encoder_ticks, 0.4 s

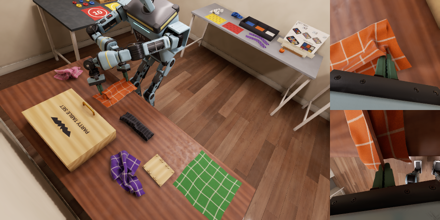R joints 91 16 -89 109 58 -62 92, 391 99 29, 7 50 -86, 5 -87 -50, 2. L joints 115 -9 -124 40 92 -88 103, 624 101 37, 4 51 -86, 81 -52 -27, 2. Torso joints 402. Base. Camera 1123 880 1005, -57 -30 -76, -64 75 19
3088,2227,1032,3284,2713,1340,3098,2,3353,1947,635,2501,3099,1047,3219,2,402,0,0,2048

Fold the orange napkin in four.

3065,2255,1031,3293,2700,1380,3077,4,3303,1896,663,2397,3033,1009,3210,0,401,0,0,2048
